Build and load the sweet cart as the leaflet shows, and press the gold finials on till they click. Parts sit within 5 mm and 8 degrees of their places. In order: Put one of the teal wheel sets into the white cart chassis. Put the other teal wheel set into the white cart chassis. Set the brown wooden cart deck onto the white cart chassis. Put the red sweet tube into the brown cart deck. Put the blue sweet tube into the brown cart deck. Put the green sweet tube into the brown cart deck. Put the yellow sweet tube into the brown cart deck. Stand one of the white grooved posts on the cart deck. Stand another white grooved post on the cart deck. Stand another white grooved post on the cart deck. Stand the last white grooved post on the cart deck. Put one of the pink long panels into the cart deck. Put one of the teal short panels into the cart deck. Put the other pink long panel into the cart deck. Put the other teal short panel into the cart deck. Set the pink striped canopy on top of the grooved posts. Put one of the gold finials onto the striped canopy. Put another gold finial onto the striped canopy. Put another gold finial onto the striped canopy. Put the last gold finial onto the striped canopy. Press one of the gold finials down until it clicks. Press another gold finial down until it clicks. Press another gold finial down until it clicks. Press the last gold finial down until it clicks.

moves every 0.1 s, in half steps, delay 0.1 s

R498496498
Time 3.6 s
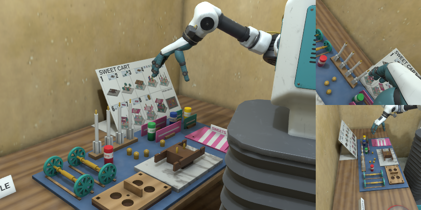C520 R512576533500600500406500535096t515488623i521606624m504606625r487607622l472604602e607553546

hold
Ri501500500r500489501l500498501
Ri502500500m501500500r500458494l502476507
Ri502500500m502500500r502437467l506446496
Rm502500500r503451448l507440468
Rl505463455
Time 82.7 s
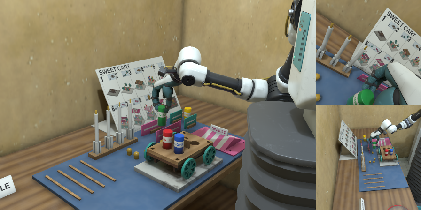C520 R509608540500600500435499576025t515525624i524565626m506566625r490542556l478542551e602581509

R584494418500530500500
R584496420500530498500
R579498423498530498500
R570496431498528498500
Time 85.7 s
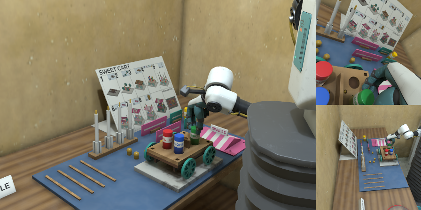C520 R535616514500600502466498594025t515525624i524565626m506566625r490542556l478542551e617593470

hold
hold
Rt501507499i499496499m500497499
Rt501500500i500499500m500499500
Rt500498500i500502500m500502500
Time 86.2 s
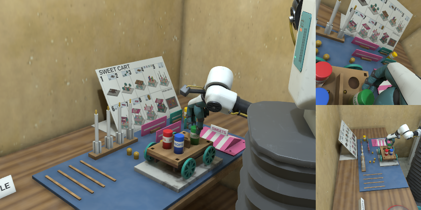C520 R535616514500600502466499594026t515525624i524565626m506566625r490542556l478542551e617593471

Rt500496500i500504500m500505500
Rt500493500i500511500m500509500r500499502l500499501
Rt500495500i500509500r500497503l501497503
Rt500498500r500499506l500499504
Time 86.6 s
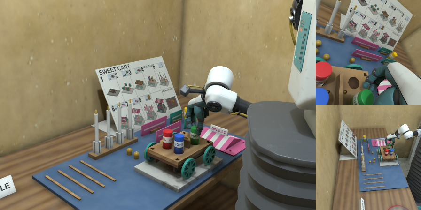C520 R535616514500600502466498594039t515519625i524573626m507573625r490542557l478541551e617593471

Ri500501500r500499504l501499503
R498492498r500500503l501500505
R498478498r500500502
R498464500r500500502l500500504
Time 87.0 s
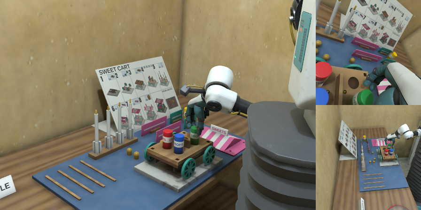C520 R535615514500600502466499594042t515518624i524576626m507576625r490540562l479539557e617593471

R497458504500502500500r500500502l500500502
R497462516500506500500t500496500i500504500m500504500r500500502
R496472534500508500500r500500502
R495484550500508500500
